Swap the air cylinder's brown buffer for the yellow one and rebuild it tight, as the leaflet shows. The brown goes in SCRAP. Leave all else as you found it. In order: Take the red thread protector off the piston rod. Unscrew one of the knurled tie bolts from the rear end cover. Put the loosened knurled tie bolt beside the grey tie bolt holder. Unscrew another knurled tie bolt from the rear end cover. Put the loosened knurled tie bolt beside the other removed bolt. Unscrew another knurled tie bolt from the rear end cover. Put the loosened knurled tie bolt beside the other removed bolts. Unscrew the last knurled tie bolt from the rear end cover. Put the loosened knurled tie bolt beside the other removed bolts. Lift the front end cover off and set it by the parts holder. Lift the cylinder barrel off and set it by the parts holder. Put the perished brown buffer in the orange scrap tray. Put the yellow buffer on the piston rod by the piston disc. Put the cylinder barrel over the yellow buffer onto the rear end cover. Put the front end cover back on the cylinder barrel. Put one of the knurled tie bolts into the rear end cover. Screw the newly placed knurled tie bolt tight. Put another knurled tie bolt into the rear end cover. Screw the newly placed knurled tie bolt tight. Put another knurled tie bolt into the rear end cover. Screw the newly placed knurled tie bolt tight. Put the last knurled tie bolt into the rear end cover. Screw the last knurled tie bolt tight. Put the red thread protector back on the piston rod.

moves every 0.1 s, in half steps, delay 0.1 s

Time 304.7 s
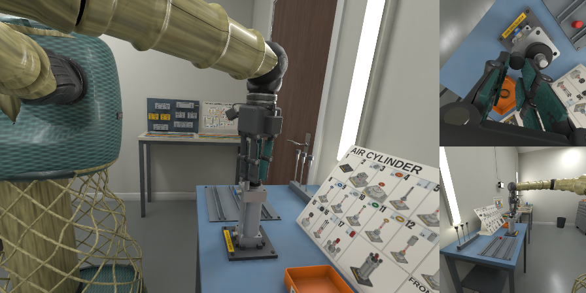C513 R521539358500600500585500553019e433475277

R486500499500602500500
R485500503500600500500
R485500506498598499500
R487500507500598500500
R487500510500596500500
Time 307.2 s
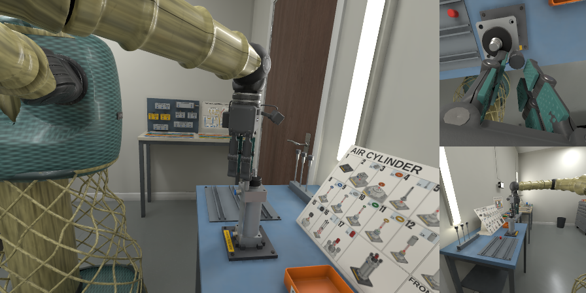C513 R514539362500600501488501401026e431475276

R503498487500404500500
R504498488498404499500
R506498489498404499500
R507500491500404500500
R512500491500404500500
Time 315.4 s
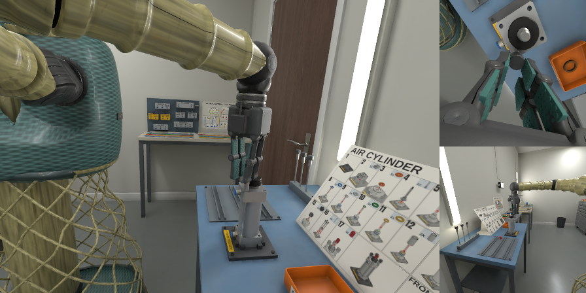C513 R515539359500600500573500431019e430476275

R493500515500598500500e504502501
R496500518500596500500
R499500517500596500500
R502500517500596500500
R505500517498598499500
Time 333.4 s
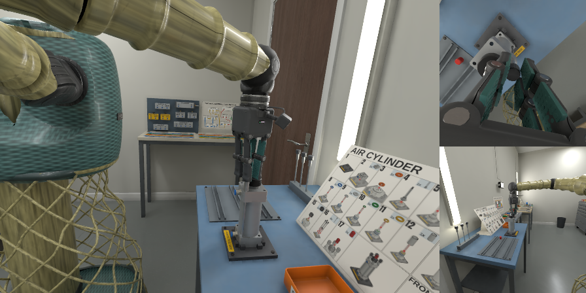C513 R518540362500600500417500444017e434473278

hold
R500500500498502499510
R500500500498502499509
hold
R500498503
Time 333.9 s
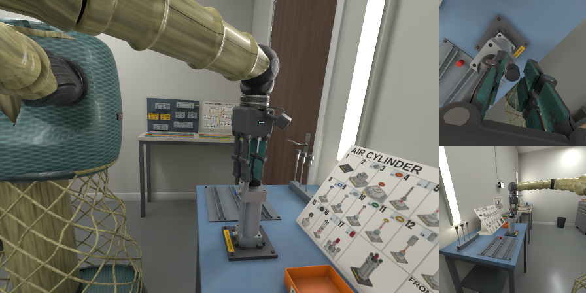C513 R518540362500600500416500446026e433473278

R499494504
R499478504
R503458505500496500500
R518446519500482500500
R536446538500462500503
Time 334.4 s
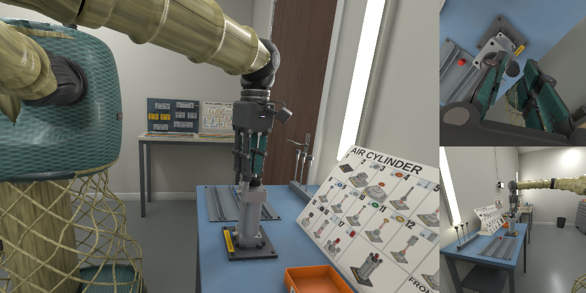C513 R518535362500600500416500446026e434472278

R555468559500442500500
R567492573500426500503e582470557
R575504579500420500500e587478564
R575506579500418500500
R573504578500418500500
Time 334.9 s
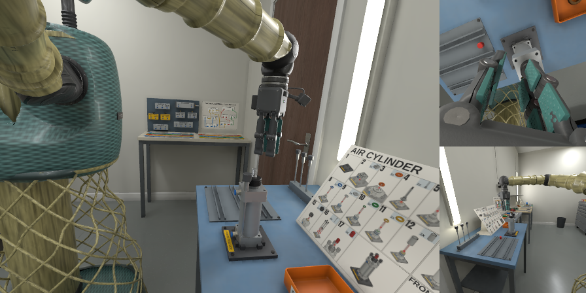C513 R534528378500600500458500409030e452463291

R575504579501418498503
R575504579501418498500
R573506578501418498500e570506576
R575506579501418498500
R576506578501418498503
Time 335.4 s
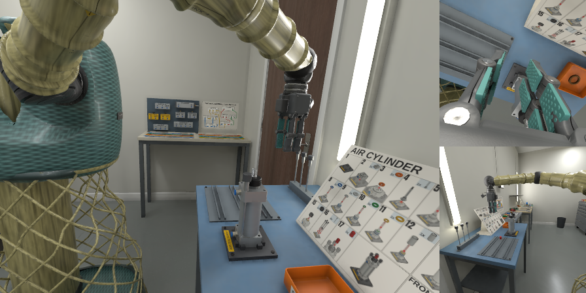C513 R554529399499600500534500406033e473460312

R575504579501418498500
R573504578501420498500
R575504579501418498500
R576506578501418498503
R575506577500420497500
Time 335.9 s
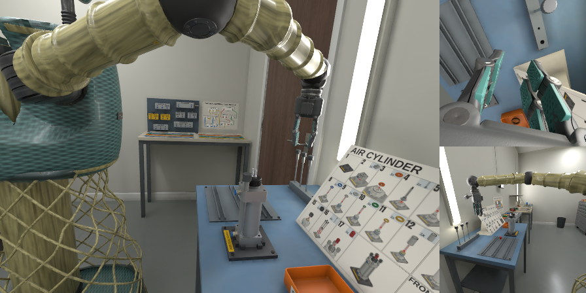C513 R577530422499600500594501465039e493464343

R568508569500426497500
R546520549501448498500
R526534525501472498500
R511528506
R501516498500498497500
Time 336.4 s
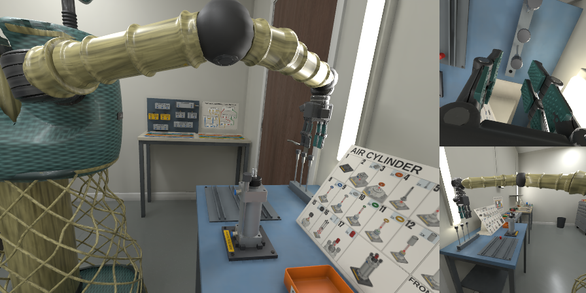C513 R590535436499600500599501512039e499469359

R500506500
R499504502
hold
hold
hold
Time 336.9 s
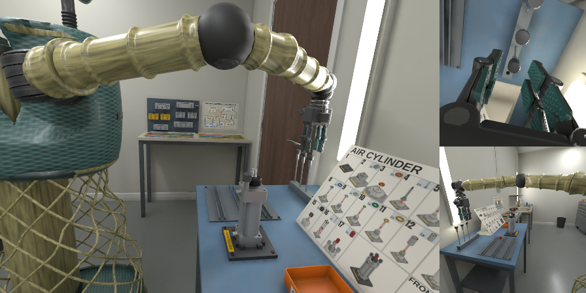C513 R590538436500600500599500513039e500470359

hold
R502510501500500500494
R503522500500500500493
R503530500
R502528501
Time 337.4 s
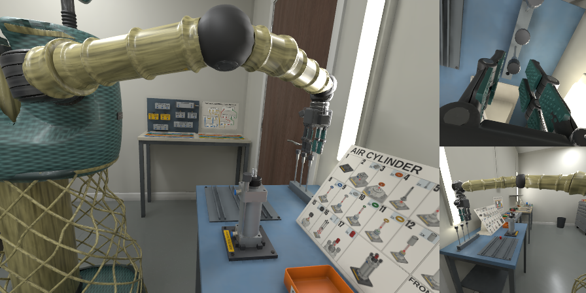C513 R591541435500600500599500513032e500472359

R499522502
R499512502
hold
R500500500
R500500500500500500477
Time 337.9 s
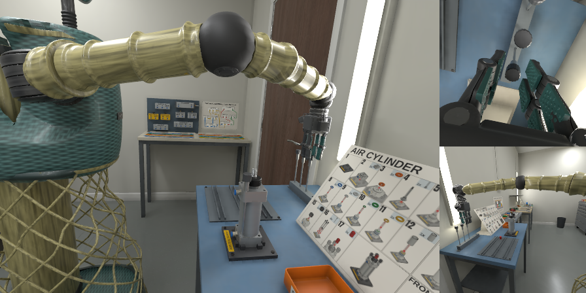C513 R591545436500600500599500513032e500473359

hold
hold
hold
R499496502
R504486501
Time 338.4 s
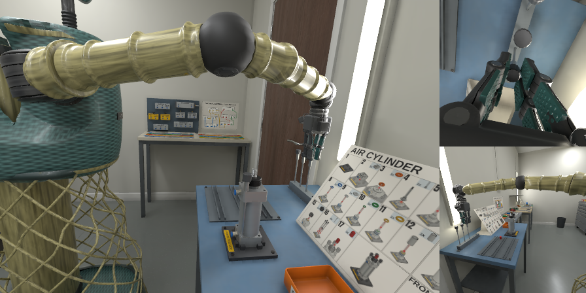C513 R591545435500600500599500513017e500474359

R509472502
R506450502
R496434502e494476495
R470440496
R446460491
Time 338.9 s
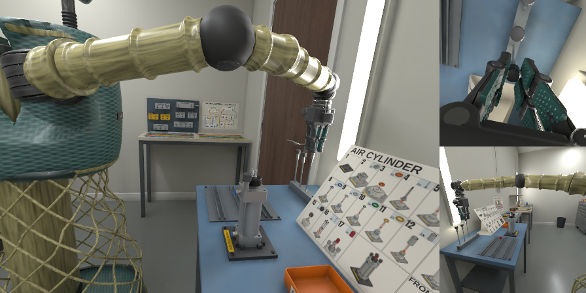C513 R592535436500600500599500513017e500470360

R448480492
R462492496
R480498500
R493496499
R497496500500500500500
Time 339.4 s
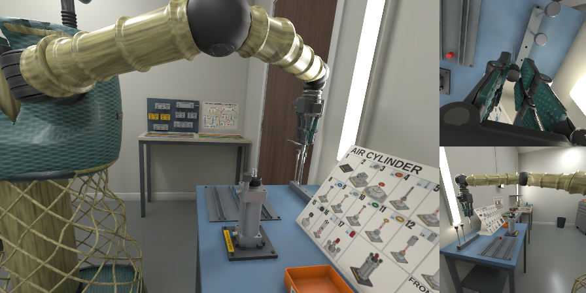C513 R582530434500600500599500513017e496465351

hold
hold
hold
hold
hold
R492492491500494500500
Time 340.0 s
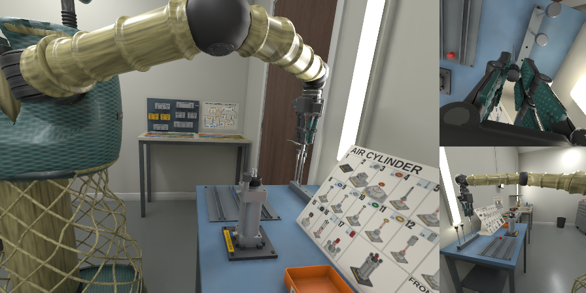C513 R581529434500600500599500513017e496465350

R484482482500486500500
R472468471500476500500
R463460463500470500500
R461456456500466500500
R459456455499464502500
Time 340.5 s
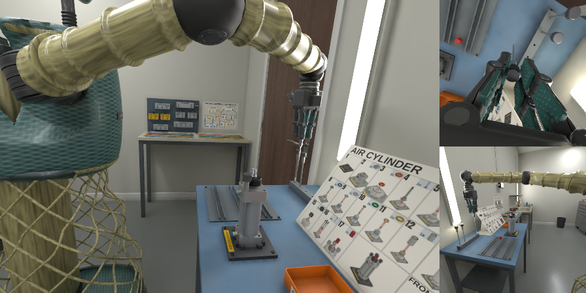C513 R574521425501600500594499535017e491462339

R459454455499464502500
R459454455499464502500
R459454455500464500500
R459454455500464500500
R458454454499464502500
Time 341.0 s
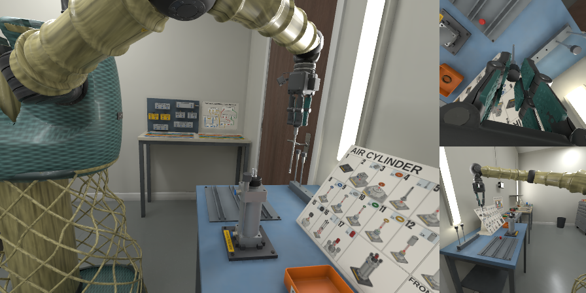C513 R564511414501600500578499562017e484458328

R458454454497464500500
R458454457497464500500
R459454455499464502500
R459454455499464502500e467502458
R459456455499464502500
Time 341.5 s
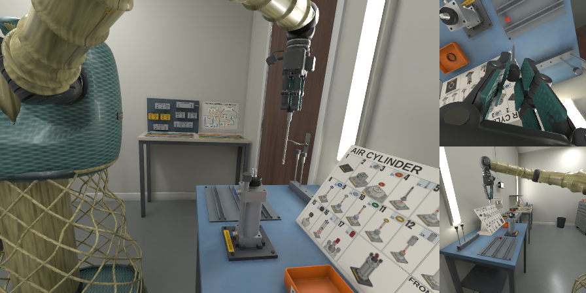C513 R552499401501600499553500585017e474456315

R458454454499464502500
R454454451499466502500
R445462441497472500500
R438474430499480502500
R435492428499488502500
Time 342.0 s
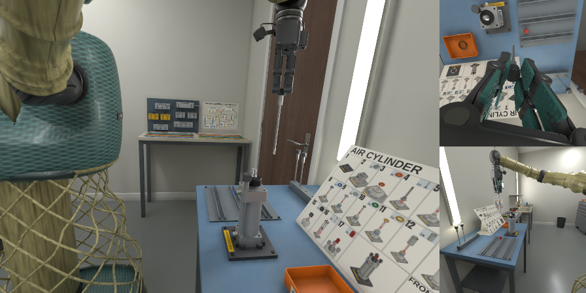C513 R539488387502600498525501597017e462456302

R441506433
R464526459
R486538486
R499530502
R500514503
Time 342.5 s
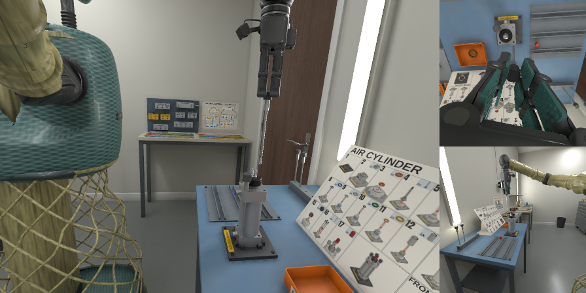C513 R528493375501600498521502598017e450462290

R497504500
R497502500
hold
hold
R500500503
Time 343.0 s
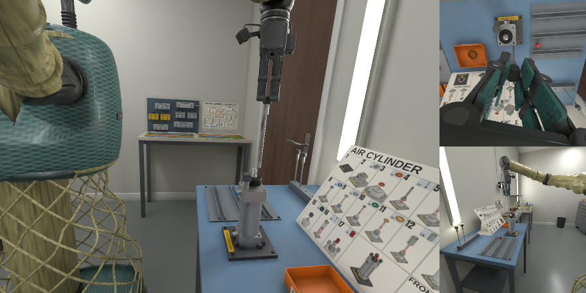C513 R528495375501600498522502598017e449463290

hold
hold
R499498502
R499508502
R499524502
R499534502
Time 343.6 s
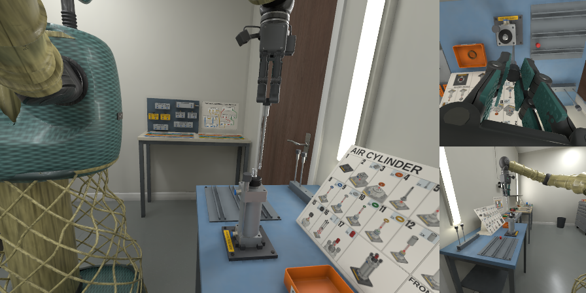C513 R528496375501600498522502598017e450463289

R499532502e499518494
R499526502
R499520502
R499514502
R499512502
